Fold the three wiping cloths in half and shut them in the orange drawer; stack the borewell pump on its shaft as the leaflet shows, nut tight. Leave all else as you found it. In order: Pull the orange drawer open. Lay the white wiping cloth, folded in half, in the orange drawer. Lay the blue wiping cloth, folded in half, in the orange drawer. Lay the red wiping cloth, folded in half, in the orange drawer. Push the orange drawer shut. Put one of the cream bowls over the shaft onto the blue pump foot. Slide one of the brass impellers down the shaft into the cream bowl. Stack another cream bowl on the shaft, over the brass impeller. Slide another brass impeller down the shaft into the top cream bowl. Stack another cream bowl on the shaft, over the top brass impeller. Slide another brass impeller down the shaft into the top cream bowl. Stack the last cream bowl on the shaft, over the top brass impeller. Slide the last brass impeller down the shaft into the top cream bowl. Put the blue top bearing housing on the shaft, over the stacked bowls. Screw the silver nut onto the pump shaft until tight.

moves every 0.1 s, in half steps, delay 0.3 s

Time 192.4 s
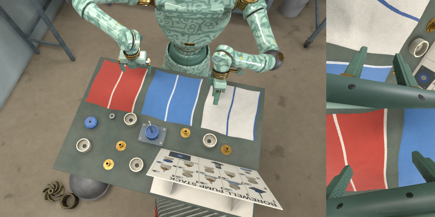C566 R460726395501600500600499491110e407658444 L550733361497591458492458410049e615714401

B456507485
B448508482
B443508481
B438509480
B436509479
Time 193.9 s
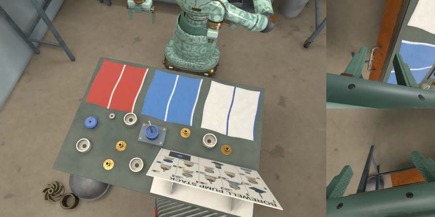C566 R464725475501600499597499475110e420658531 L547733427490591459478458412049e618714455

hold
L493506502497500501500
L486514504496500501497
L474524508491500501500
L465532509488500504497
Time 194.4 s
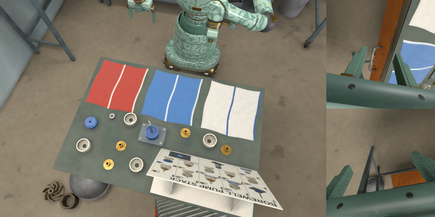C566 R464726476501600500597499475110e420658532 L547733427490591459478458412049e618714456

L454544509485500505500
L447552511482500504497
L444554514480502503500
L442554514479502505497
L445552510481500506500
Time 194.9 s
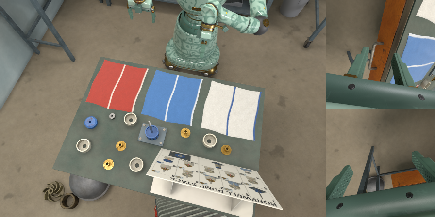C566 R464726476501600500597499475110e420658531 L539741428488587452479450416043e612723459

L449550505483500505497
L456548499485502505500
L463542491488500504500
L471538481490500503500
L477534475
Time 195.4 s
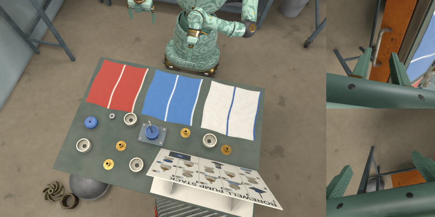C566 R464726475501600500597499475110e420658531 L524756431485577438481436426034e602734465

L483528477497502501500
L486520480497500501500
L491514484497500501500
L495508490
L498504495
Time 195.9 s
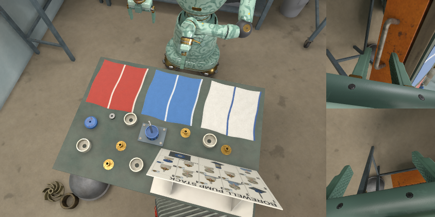C566 R464726475501600500597499475110e420658531 L516766426483572432482430431034e597735466

hold
hold
hold
L501502496
L499508491
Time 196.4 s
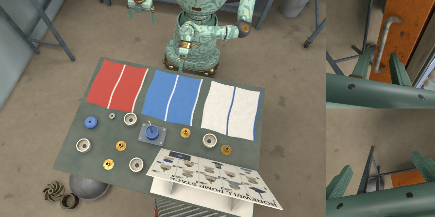C566 R464726475501600500597499475110e420658531 L514769424483571432483429431034e596735466

L496514486
L496518482
L495520479
L497520480
L497516484
L497510490
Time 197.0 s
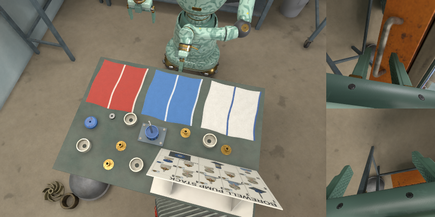C566 R464726475501600500597499475110e420658531 L513772421483571432483429431034e595734466

hold
hold
L502498501500500500493
hold
hold
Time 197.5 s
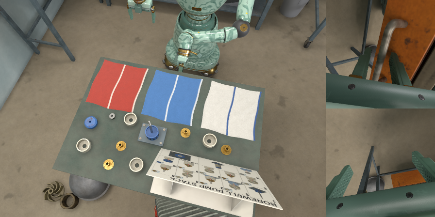C566 R464726475501600500597499475110e420658531 L512776417483571432483430431034e594734466

hold
L500498500500500500489
hold
hold
L499500502500500500491
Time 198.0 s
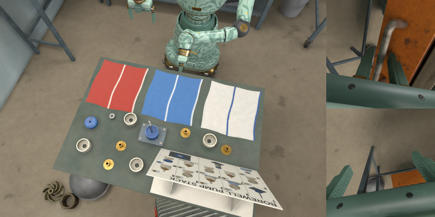C566 R464726475501600500597499475110e420658531 L513776417483571432483430431016e594734466

hold
hold
hold
L500498500498500499494
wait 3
L500498506
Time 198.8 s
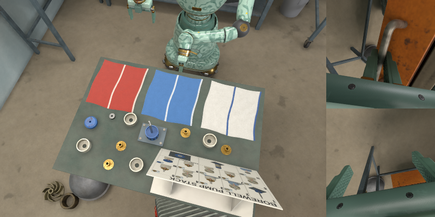C566 R464726475501600500597499475110e420658531 L513776417483571432483429431012e594734466

L502498513
L505500523e510502501
L508500532500502500500
L509500539
L510500544
L509500546
L509500546
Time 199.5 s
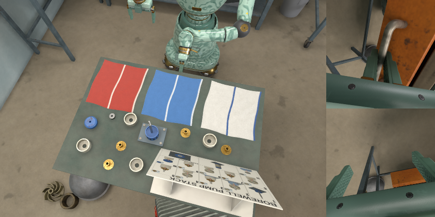C566 R464726475501600500597499475110e420658531 L514776421483571431483429431012e595735466

L509500546
L509500546
L509502546503502499500
L511502548505502498500e507514511
L511502548508502496500
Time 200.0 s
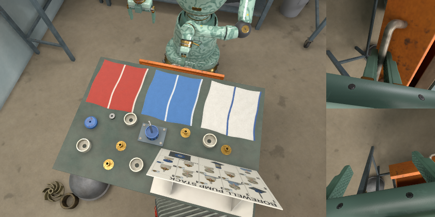C566 R464726475501600500597499475110e420658531 L517776433483570431484429431012e599740471

L509502548510502497500
L511502548512502496500
L510502550512502496500
L511504548510502495500
L511504548510502495500
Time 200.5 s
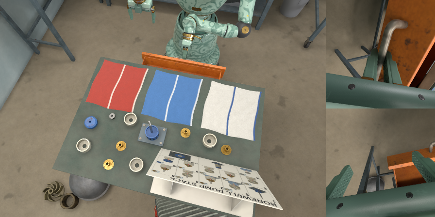C566 R464726475501600500597499475110e420658531 L520776445483574434483432428012e601745475

L508504543510502495500
L506504536510500495500
L505504529
L503502520505502498500
L500502511
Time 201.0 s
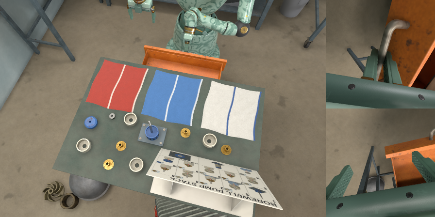C566 R464726476501600500597499475110e420658531 L523776457485579441481439423012e601751481

hold
hold
L499502508
L502502513503502497500
L502502520506502496500
L504502525508502496500e497506509
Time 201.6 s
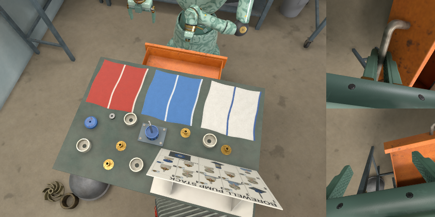C566 R464726475501600500597499475110e420658531 L524776461485582444481442421012e601753484

L506502530510502497500
L507502534510502495500
L508502537510502495500
L508502537510502495500
L508502537512502496500
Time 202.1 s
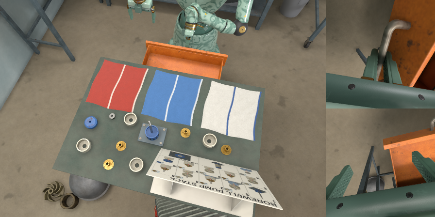C566 R464726475501600500597499475110e420658531 L525776465486584448480446418012e601754487

L508502537512502496500
L508502537510502495500
L509502535510502495500
L508502532510502495500
L506502525508502496500
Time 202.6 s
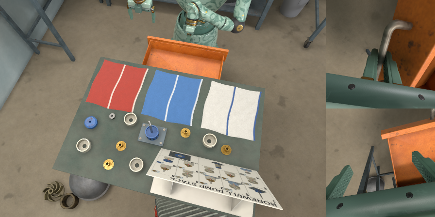C566 R464726475501600500597499475110e420658531 L527776474488589456479455413012e599759497

L505502527508504496500
L506502530
L506502530505502498500
L502496505500500500500
hold
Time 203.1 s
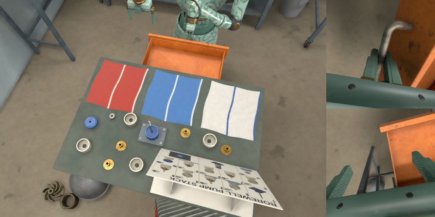C566 R464726475501600500597499475110e420658531 L529776478490592461479460411012e597762505

hold
hold
hold
L502498505
L501498504
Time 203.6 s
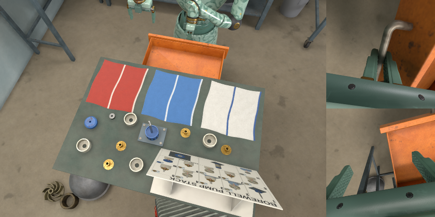C566 R464726475501600500597499475110e420658532 L529776478490592461479460411012e597762504

L499500502
L499500502500500500505
hold
L501500503500502500510
L501500503500502500508
hold
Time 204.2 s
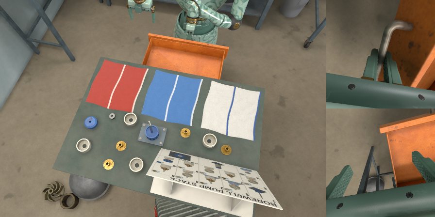C566 R464726476501600500597499475110e420658531 L529776478490592461479460411012e597762504

L500498500
L500498500500500500506
hold
hold
hold
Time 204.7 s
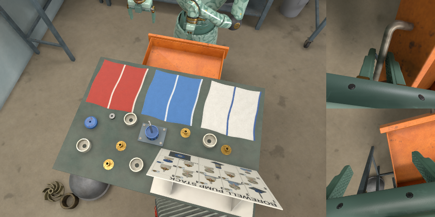C566 R464726476501600500597499475110e420658531 L529776479490592461478460411020e597762504

L500498500
R501500498500504500500 L500494500503500499500
R499498497500506500500 L500490500e491502507
Le502492475
L502498501e512482447
R502500501 Le516474431
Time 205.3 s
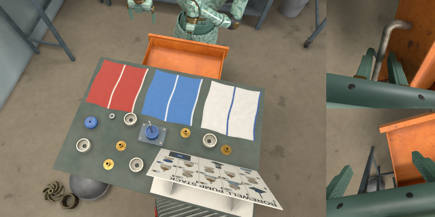C566 R464726475501600500596499473110e420658531 L529775479491592462478461410026e596762505

Le513464420
Le512454413
L503500499e509444414
L504500499503498499500e504436417
Le498432423
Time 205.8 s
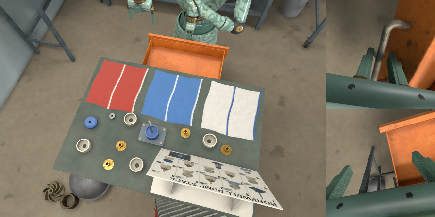C566 R464726475501600500596499472110e420658531 L528775479490592462478460411026e598757491

Le493430430
L500498500e490426437
R500498500500500500496 Le486420442
R499498497500506500500 L503488499504500499500e487426453
R498500493500512500494 L503476499509500499500e492446468
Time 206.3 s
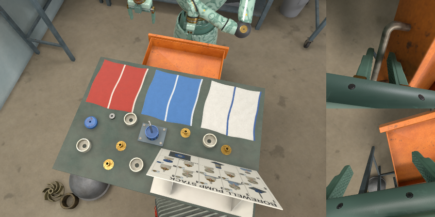C566 R464726475501600500596499472110e420658531 L529775479491592462478461411026e598740470

R498500489500518500500 L500466500513502498500
R499498485499524502495 L500460500514502496500
R502498484499526502500 L503454497514500496500
R505498480500528500494 L506454496515500495504
R510500478500530500500 L507456492514502496500
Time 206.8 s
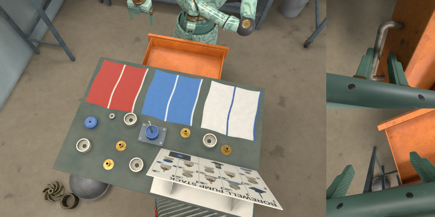C566 R463726473501600500593500462098e420658530 L529770478491594468477467408025e596723459

R516500478500530500495 L508456490514500496504
R521496478498530499500 L510456484514500496500e517472489
R523496476498532499494 L512458477512500496505
R525496477500534500500 L513462470511500498500
R525494477500534500495 L513464464511500498505
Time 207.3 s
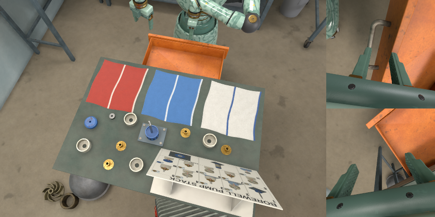C566 R466726467500600500578500438087e423658524 L531757476495598481476481405034e598712454

R524496479498532499500 L515468463511500498500
R526496480497532501495 L513468462511500498504
R527494478499532502500 L514466460511498498500
R527496478500532500495 L515466459510498497500
R529498478498532499500 L513468458507500498500e513484498
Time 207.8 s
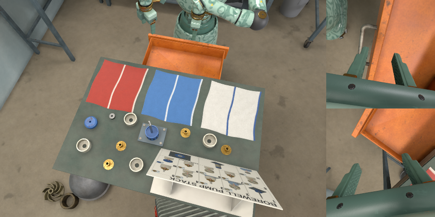C566 R472725460500600500555500416071e428657517 L534748467498600493475492404048e604706452

R531498479498532499496 L511470457e509490499
R533500480500532500500 L510470453503500499500
R533504478500532500496 L511470451501500498503
R536504477498532499500 L509470450500500500500
R537504479498532499496 L508470452
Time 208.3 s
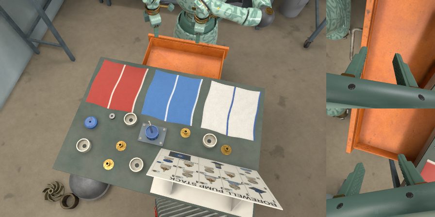C566 R480724454500600500526500403062e434657509 L538739455499600500475500403048e609700451

R534504480500532500500 L508472452
R535502478500534500497 L509470450
R533502480498530499500 L509474457
R529502483498524499500e528498482 L508476460
R521502488498518499500 L506482472
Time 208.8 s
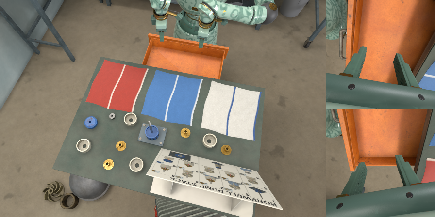C566 R490726447500600501494501400051e442658501 L540731441500600501475501403051e610695450

R513500492500512500500 L504488482
R507500498500506500500 L501492492
hold
hold
R500498500 L502500501
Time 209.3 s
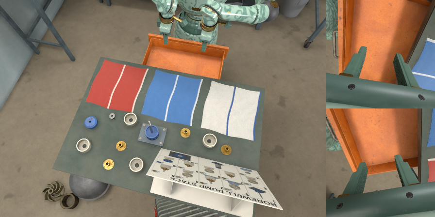C566 R496726443500600500476500403051e449658496 L542727432500600501475501403051e610691450

hold
hold
L500500500
hold
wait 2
B502502500
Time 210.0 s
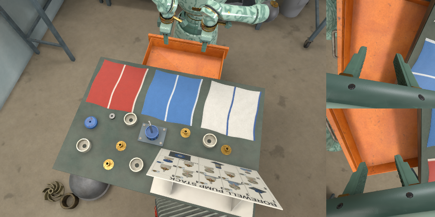C566 R496726443500600500476500403051e449658496 L542727432500600501475501403051e610691450

B504507500
B505513500
B508519500
B510524500
B512529501
B515534501
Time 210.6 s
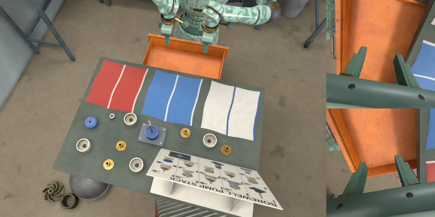C566 R498726441500600500476500403051e452658494 L544727430500600501475501403051e612691448

B516539500
B517541501
B518544501
B519545501
B519545501
